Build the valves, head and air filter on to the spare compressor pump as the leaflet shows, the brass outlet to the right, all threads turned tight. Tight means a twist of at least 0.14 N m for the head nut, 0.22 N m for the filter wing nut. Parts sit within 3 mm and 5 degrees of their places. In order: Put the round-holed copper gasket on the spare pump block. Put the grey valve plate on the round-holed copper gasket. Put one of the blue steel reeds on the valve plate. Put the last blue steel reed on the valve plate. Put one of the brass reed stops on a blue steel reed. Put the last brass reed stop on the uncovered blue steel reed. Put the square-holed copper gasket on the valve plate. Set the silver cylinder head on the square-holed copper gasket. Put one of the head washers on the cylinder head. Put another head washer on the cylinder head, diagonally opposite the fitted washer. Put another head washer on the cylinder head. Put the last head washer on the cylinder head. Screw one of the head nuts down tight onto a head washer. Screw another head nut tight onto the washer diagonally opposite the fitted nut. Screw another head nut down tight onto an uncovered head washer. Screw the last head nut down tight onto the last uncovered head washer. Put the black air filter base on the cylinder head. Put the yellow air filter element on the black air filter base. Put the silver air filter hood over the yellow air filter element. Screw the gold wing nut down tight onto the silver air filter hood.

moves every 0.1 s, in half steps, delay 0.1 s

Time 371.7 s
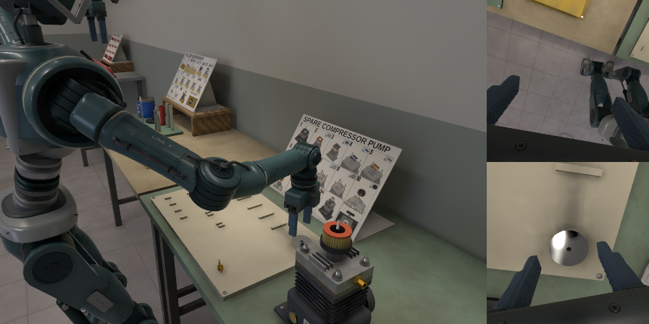C524 R538639455500600500563500577068e484578402 L371526580499600501559501420110e306489548

hold
R507518495
R514538491
R511548492
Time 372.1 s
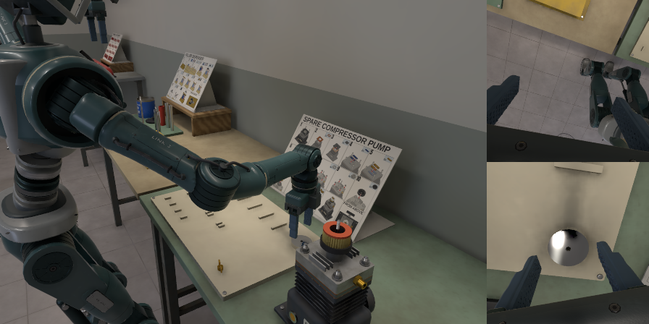C524 R539640455501600500563499577068e484578402 L371526580499600501559501420110e306489548

R505544496
R501534498
R500524500
hold
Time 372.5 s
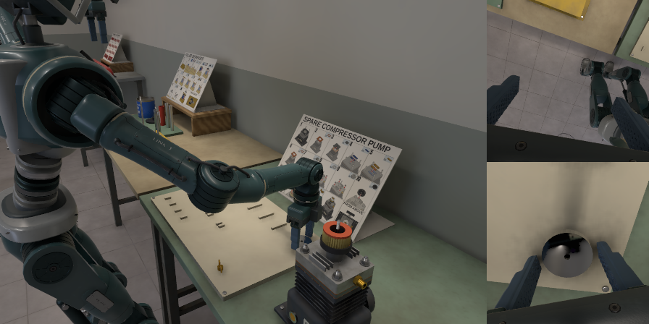C524 R540650453500600500563500577068e483580405 L371526580499600501559501420110e306489548

hold
hold
R501500498500500500496
hold
R500500500
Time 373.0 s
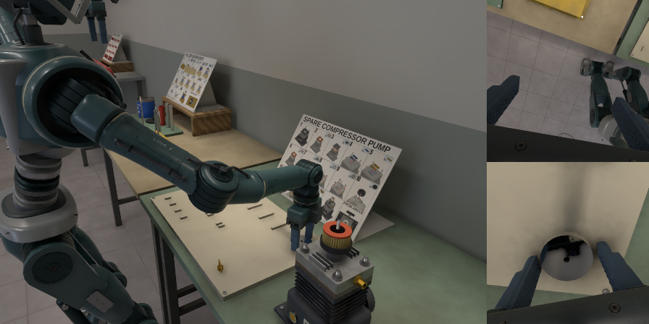C524 R540651453500600500563500577068e483581406 L371526580499600501559501420110e306489548

hold
R500500500500500500496
R500500500
R500500500500500500496
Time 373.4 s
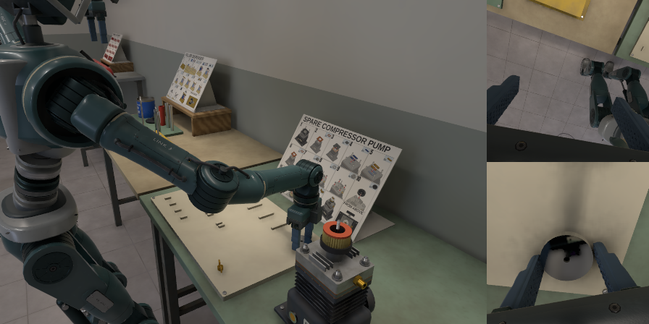C524 R540651453500600500563500577060e483581406 L371526580499600501559501420110e306489548

hold
R500500500500500500496
hold
R500496500
R500478500
R500456496
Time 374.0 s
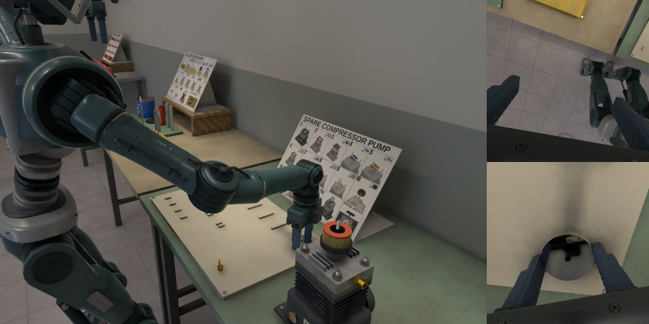C524 R540651453500600500563500577057e483581406 L371526580499600501559501420110e306489548

R501432478
R500416457
R499410443
R499410438
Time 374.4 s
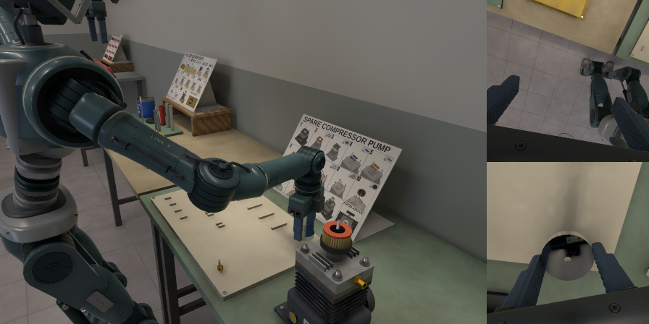C524 R540640450501600500563499577057e484576398 L371526580499600501559501420110e306489548

R500410436
R501408435
R501408435
R501408435
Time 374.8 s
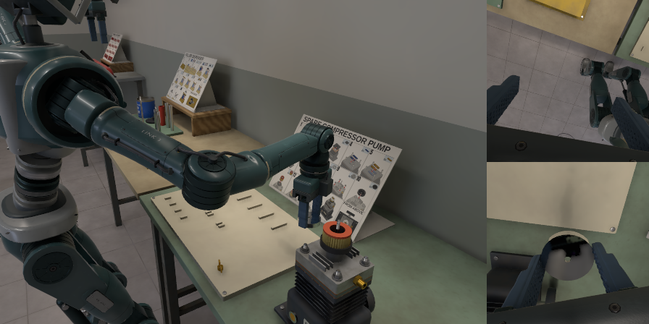C524 R540619436501600501563499578057e482567386 L371526580499600501559501420110e306489548

R500408436
R501408437
R501410437
R502410433
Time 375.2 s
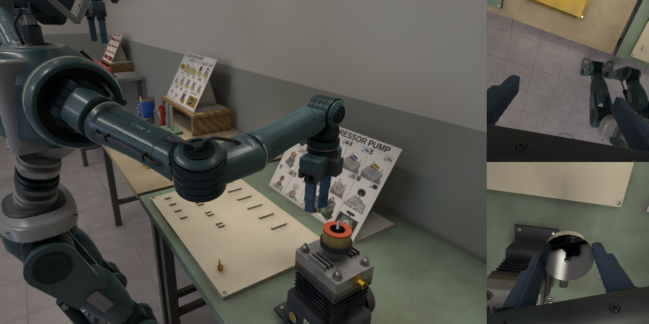C524 R540599422501600501563499578057e480558378 L371526580499600501559501420110e306489548

R500416428
R501424421
R501446408
R502470399
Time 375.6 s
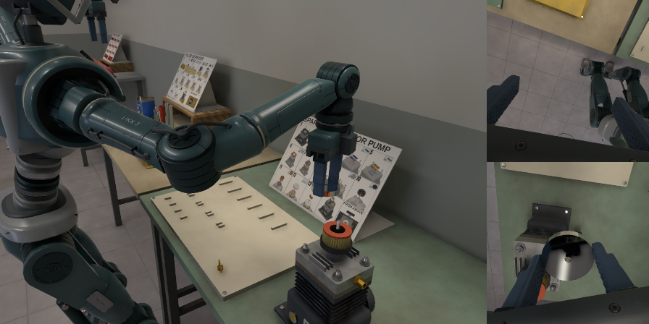C524 R541582407501600501563499578057e477551373 L371526580499600501559501420110e306489548

R501496401
R501514412
R500530444
R501534478
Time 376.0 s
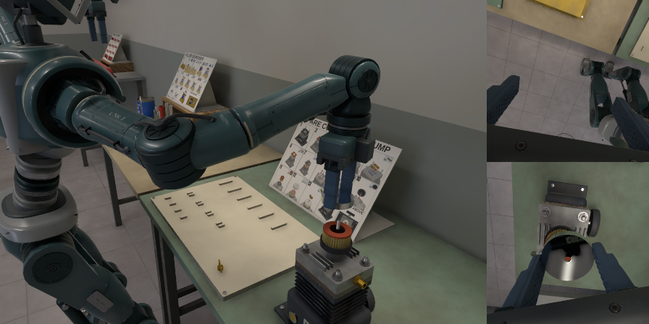C524 R541580387500600501563499578057e472546366 L371526580499600501559501420110e306489548

R499524497501500498500
R500508500
hold
hold
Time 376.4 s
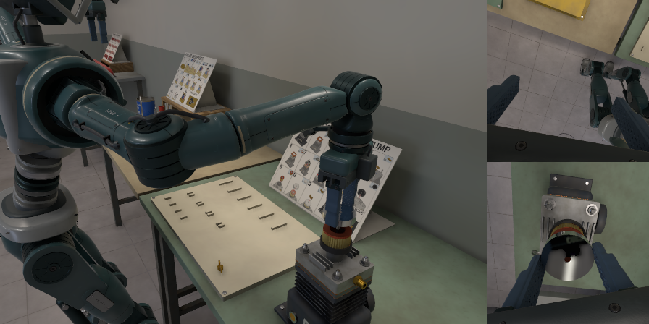C524 R541584384501600501563499578057e469545364 L371526580499600501559501420110e306489548

R502508501499500502500
R501518498500500504500
R501522498
R500518500
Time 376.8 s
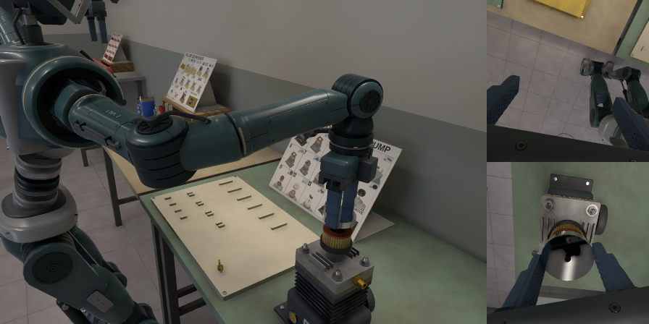C524 R541586384500600501563500577057e470545364 L371526580499600501559501420110e306489548

R500514500
R500514500
R500516500
R500514500
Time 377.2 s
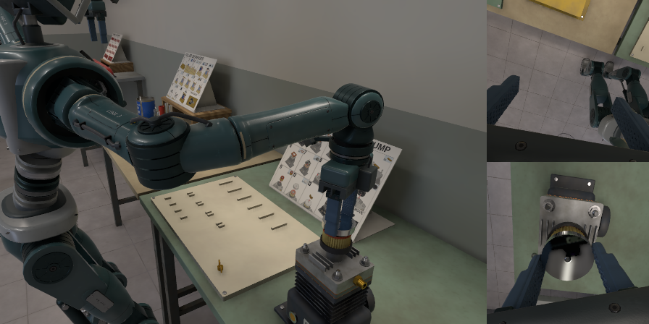C524 R541590384499600501563500578057e470546364 L371526580499600501559501420110e306489548

R500514500
R500514500
hold
hold
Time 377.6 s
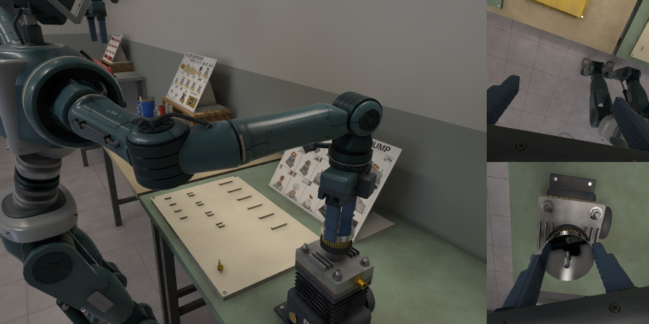C524 R541593384499600501563500578057e469546364 L371526580499600501559501420110e306489548

hold
R500502500500500500510
R500502500500500500509
hold
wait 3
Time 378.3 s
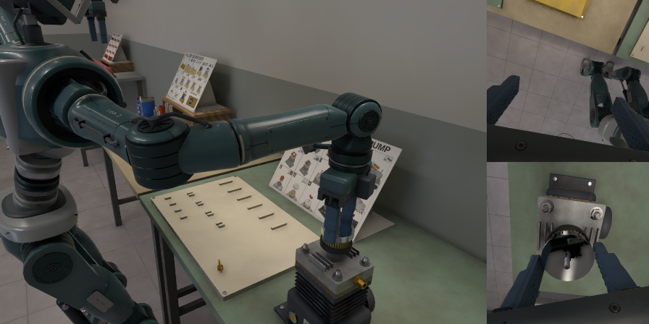C524 R541593384499600501563500577064e469546364 L371526580499600501559501420110e306489548

hold
hold
R499488502
R498470504500498500500
R488462510500490500500
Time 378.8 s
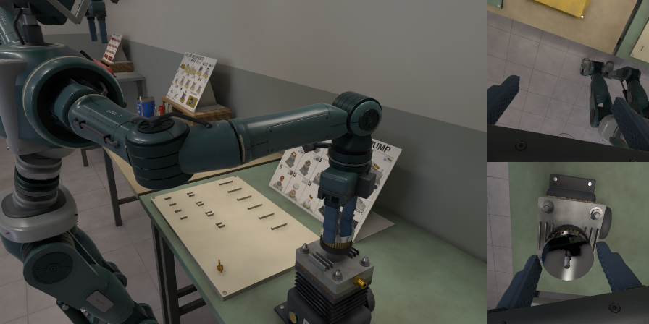C524 R541591384499600501563500578066e469546364 L371526580499600501559501420110e306489548

R475472518500476500500
R464486526500466500500
R460498529500462500500
R462504530500462500500
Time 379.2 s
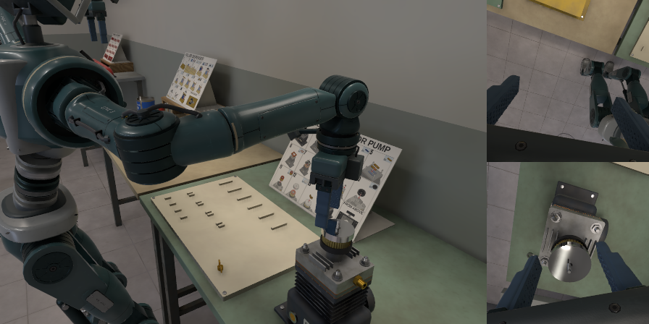C524 R536586389500600500548500588066e467543361 L371526580499600501559501420110e306489548

R463508528502462501500
R464510526502462501500
R464512526502462501500
R464516526502462501500
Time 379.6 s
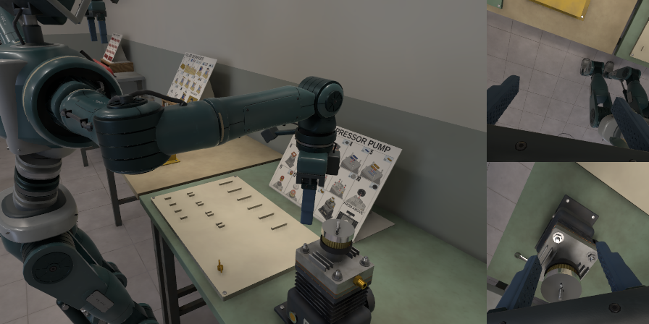C524 R528588394500600501522499597066e462537358 L371526580499600501559501420110e306489548

R465518524500462500500
R467520523500462500500
R469524524500462500500
R470528523502462501500
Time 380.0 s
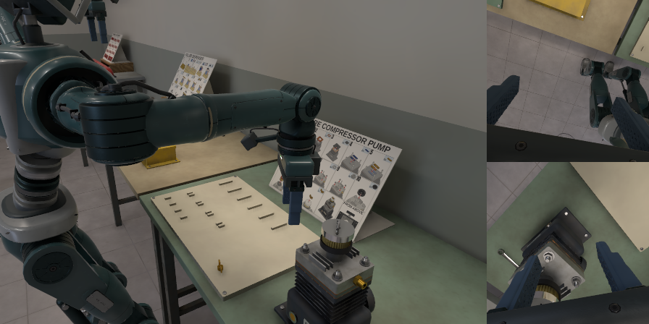C524 R522591399500600500498500600066e459534356 L371526580499600501559501420110e306489548

R471530521502464501500
R471530521500464500500
R471534521500462500500
R474536520500462500500
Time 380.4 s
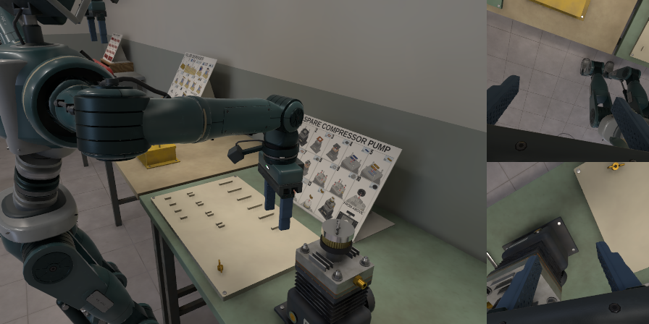C524 R515598404500600500468500595066e458532356 L371526580499600501559501420110e306489548

R474536520500462500500
R474536520502462501500
R474538520502462501500
R474536520500462500500
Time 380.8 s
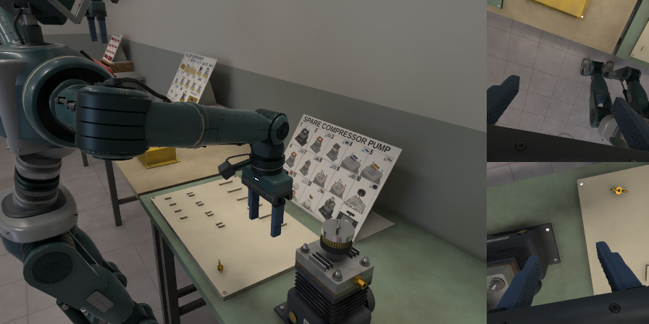C524 R509606408500600501443499582066e458532356 L371526580499600501559501420110e306489548

R474536520500462500500
R474536520500462500500
R474538520500464500500
R472538519500462500500
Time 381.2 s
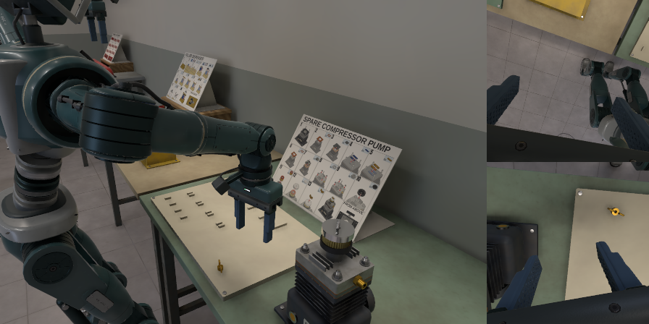C524 R504614412500600500423500564066e459533356 L371526580499600501559501420110e306489548

R474538520502462501500
R474536520502462501500
R474536520500464500500
R474536520500462500500
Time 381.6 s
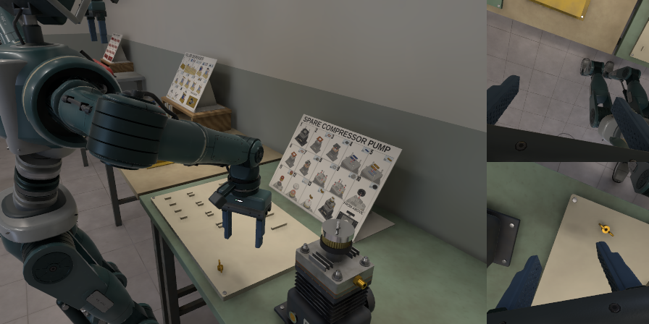C524 R499620416500600501410500544066e461536357 L371526580499600501559501420110e306489548

R474536520500462500500
R472538519500462500500
R475538518500462500500
R474536520500462500500
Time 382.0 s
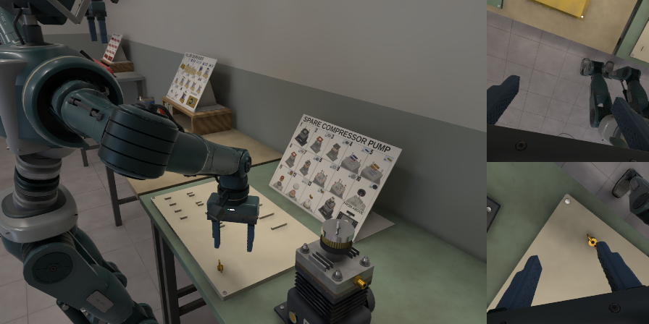C524 R493628420500600500402500518066e463540359 L371526580499600501559501420110e306489548

R474536520500462500500
R475534518500466500500
R478530516500470500500
R485520510500480500500
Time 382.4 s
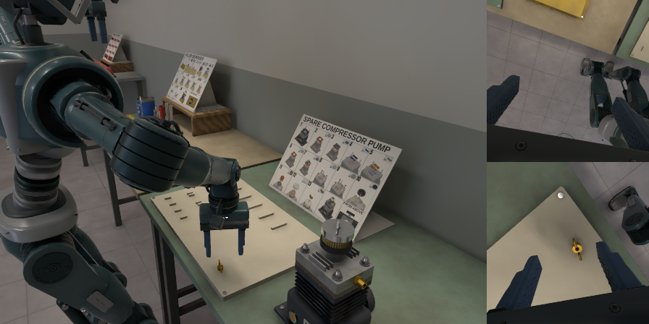C524 R487637424500600500401500488066e466545361 L371526580499600501559501420110e306489548

R493510505500490500500
hold
hold
R500506504500498500460
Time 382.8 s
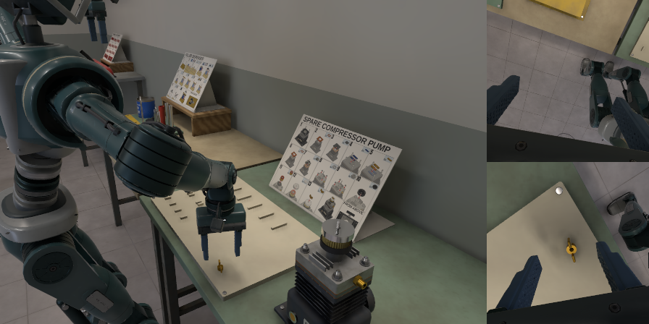C524 R486639425500600500402500481066e467548362 L371526580499600501559501420110e306489548

R497512510500494500460
R496518512500492500462
R496518512500494500500
R497522510500494500500
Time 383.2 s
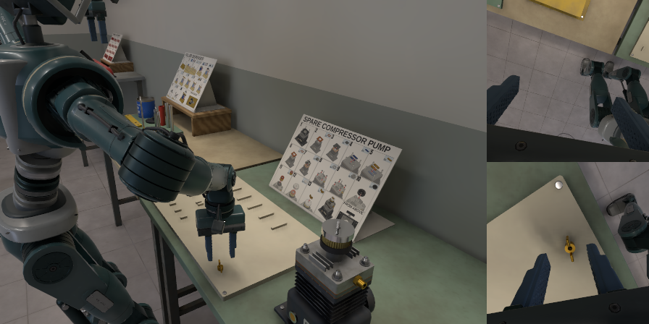C524 R485641427500600500402500478045e468550363 L371526580499600501559501420110e306489548

R497526510500494500500
R499532506
R499534502
R498528499
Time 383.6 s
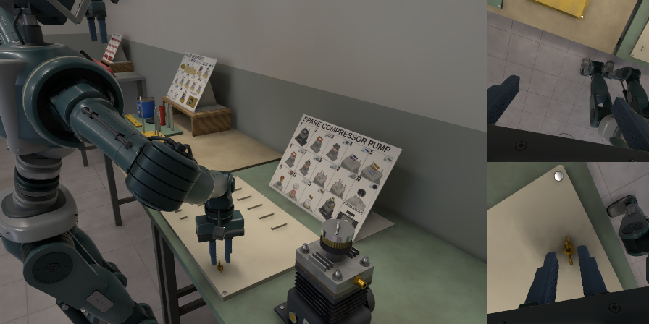C524 R485646429500600500403500474025e469555364 L371526580499600501559501420110e306489548

R500520500
hold
R500504500
hold
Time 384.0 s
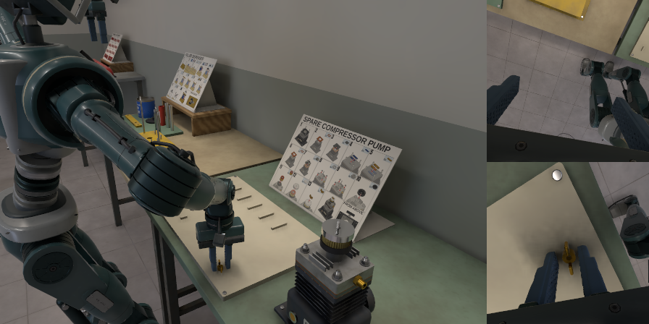C524 R485651429500600500403500474025e469557365 L371526580499600501559501420110e306489548

hold
R500498500500500500475
hold
hold
hold
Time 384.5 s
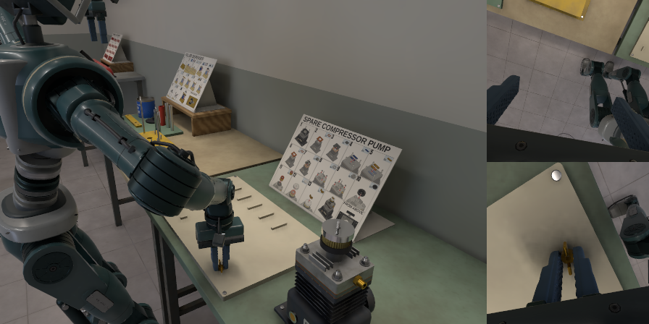C524 R485651429500600500403500474014e469557365 L371526580499600501559501420110e306489548

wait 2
R501478498
R505454496500496500500
R521430486500488500500
R535418473502478501500
